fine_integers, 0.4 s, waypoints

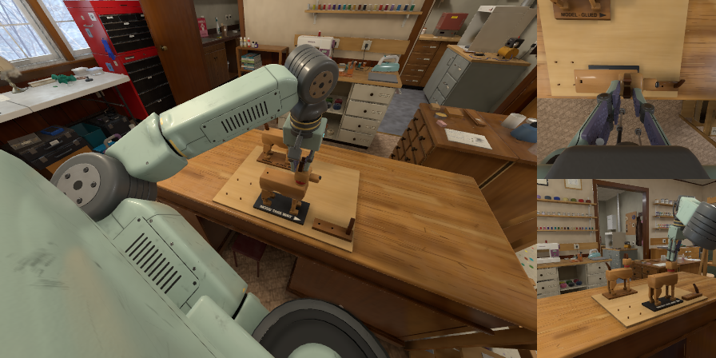R 596 184 257, 24 5 -97, 19 -98 0, 20. Base. Head 34 45. Camera 224 45 581, 59 39 -71, 56 -83 0
59562,18399,25686,-30785,-3028,-3875,2008,0,0,0,5893,7832

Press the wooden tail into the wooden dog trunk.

60118,17568,29686,-30762,-2879,-3755,3011,-4,19,0,5891,7832
